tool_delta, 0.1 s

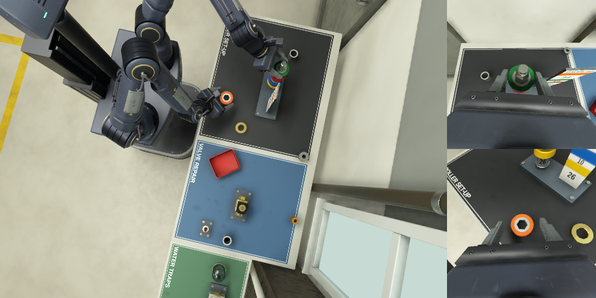R 4 1207 331, 55 71 44, 62 0 -79, 78. L 213 1046 397, 67 71 -23, -33 0 -94, 57. Base. Camera 1252, 0 100 9, 100 0 0

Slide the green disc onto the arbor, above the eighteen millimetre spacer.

R500500500 L486501513500500500494
